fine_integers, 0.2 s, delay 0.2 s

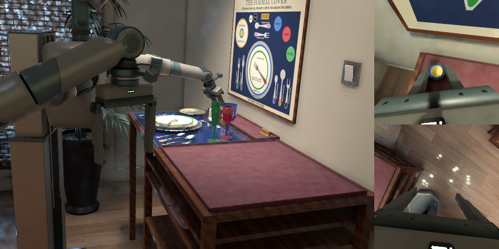R 274 -550 222, 0 0 -100, -77 -64 0, 128. L 688 859 26, 47 34 -82, 58 -81 0, 50. Base. Camera 380 -1439 532, 4 97 -26, 100 -3 4
27441,-54976,22201,28458,-13302,-5,12800,68763,85925,2647,-26934,-8687,-8525,5037,0,0,0

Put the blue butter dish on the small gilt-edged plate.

27440,-54967,22207,28467,-13306,8,12800,68752,85959,3347,-26955,-8697,-8493,4052,-4,-12,2
